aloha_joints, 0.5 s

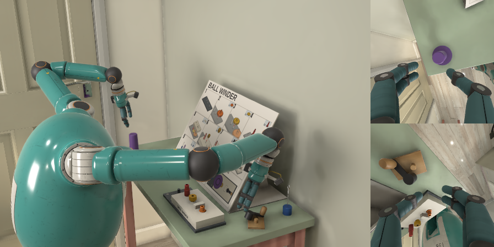R joints 92 52 -76 62 -73 107 -23, 504 -263 989, -38 1 -92, -55 -81 22, 37, tips 0 -28 145, 12 27 146, -12 26 147. L joints 83 138 -71 137 -82 75 -83, 253 489 1072, 22 22 -95, -23 -94 -27, 55, tips 0 37 145, 12 -35 147, -12 -36 147. Torso joints 481. Base. Camera -35 -1433 1722, 27 90 -33, 96 -29 -3
[1.456, 2.401, -1.247, 2.392, -1.424, 1.307, -1.443, 0.44, 0.000, 0.037, 0.145, 0.012, -0.035, 0.147, -0.012, -0.036, 0.147, 1.604, 0.905, -1.330, 1.076, -1.269, 1.872, -0.404, 0.30, 0.000, -0.028, 0.145, 0.012, 0.027, 0.146, -0.012, 0.026, 0.147, 0.481, 0.000, 0.000, 0.000]

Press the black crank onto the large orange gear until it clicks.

[1.456, 2.400, -1.246, 2.391, -1.423, 1.307, -1.443, 0.44, 0.000, 0.037, 0.146, 0.012, -0.035, 0.147, -0.012, -0.035, 0.147, 1.685, 0.631, -1.445, 0.603, -1.256, 1.941, -0.624, 0.30, 0.000, -0.028, 0.145, 0.012, 0.027, 0.146, -0.012, 0.027, 0.147, 0.480, 0.000, 0.000, 0.000]
